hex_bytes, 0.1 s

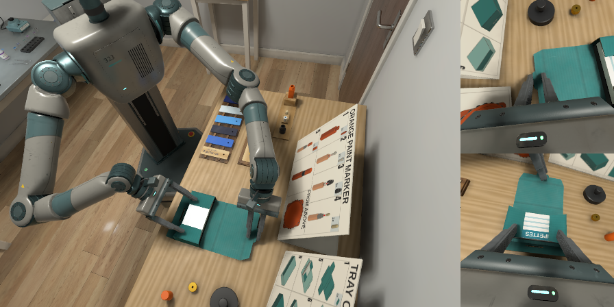R -239 816 269, 59 78 -20, -30 -1 -95, 108. L -7 839 197, -16 86 -48, -96 -2 29, 23. Base. Camera 867, -9 84 53, 99 10 0

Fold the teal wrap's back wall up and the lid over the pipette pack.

800800800800800800287800800800800800800D3B800800800
